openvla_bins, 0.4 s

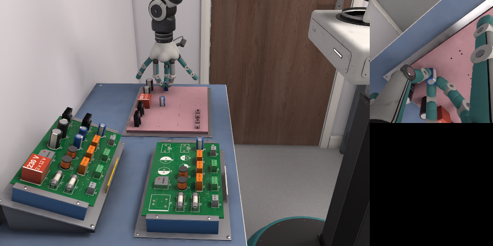R -67 -144 1198, 1 86 51, -5 51 -86, 13, tips 0 -14 147, 102 -33 138, 9 12 146, -9 12 146, -103 -33 137. Base. Camera 516, -1 -86 -51

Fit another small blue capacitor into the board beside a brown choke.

128 116 117 128 128 128 0 128 128 128 128 128 128 127 127 127 129 128 128 135 130 132 128 128 128
